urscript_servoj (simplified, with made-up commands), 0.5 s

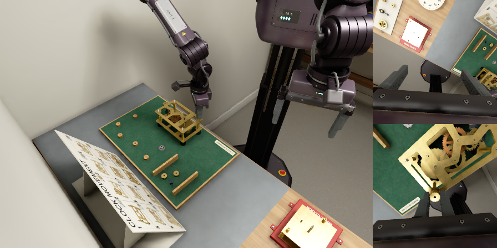R joints 91 68 -125 126 -61 -19 -160, 313 -269 129, 0 0 -100, -84 -55 0, 20. L joints 125 11 -120 79 -75 37 154, 540 62 407, 0 0 -100, 0 -100 0, 110. Torso joints 907. Base. Camera 999 -26 811, -64 -28 -71, -38 92 -2
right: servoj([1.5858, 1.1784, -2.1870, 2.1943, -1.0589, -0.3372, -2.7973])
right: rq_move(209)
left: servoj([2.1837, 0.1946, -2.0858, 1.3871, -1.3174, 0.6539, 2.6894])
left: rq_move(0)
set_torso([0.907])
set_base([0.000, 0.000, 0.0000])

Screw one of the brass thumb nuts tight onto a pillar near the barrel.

right: servoj([1.5521, 1.1629, -2.1961, 2.1636, -1.0187, -0.3531, -2.8195])
right: rq_move(254)
set_base([0.000, 0.000, -0.0002])
